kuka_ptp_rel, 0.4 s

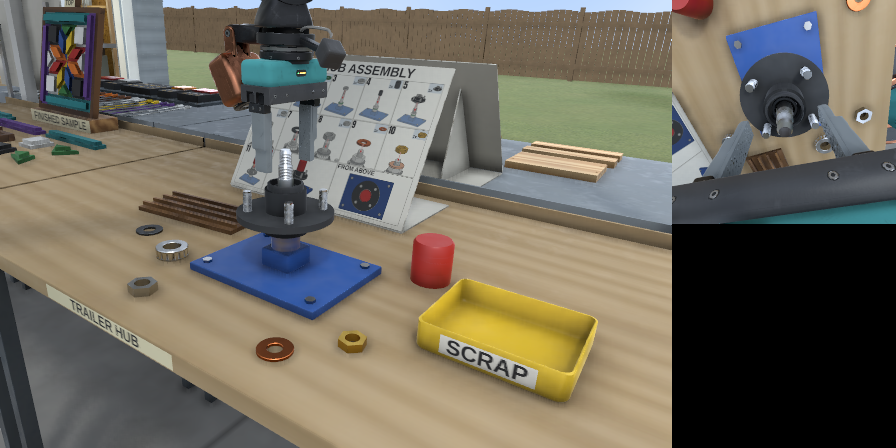R joints 28 -4 104 0 81 -122, 546 -258 167, 0 0 -100, -100 -6 0, 74. Base. Camera 77 -719 325, 73 58 -36, 63 -77 3

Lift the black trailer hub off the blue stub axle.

PTP_REL {A1 -0.01, A2 0.38, A3 2.75, A4 0.01, A5 -3.14, A6 0.01}
